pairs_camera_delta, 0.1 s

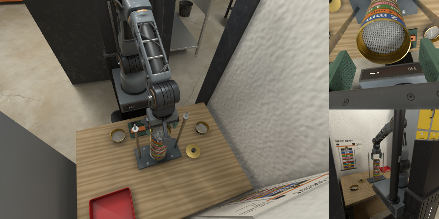R -15 64 586, -7 57 82, -95 22 -24, 94. Base. Camera 807, 8 -57 -82

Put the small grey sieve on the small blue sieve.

position x=-13 y=-20 z=+19 rotation rx=+1.5 ry=-2.4 rz=-2.4
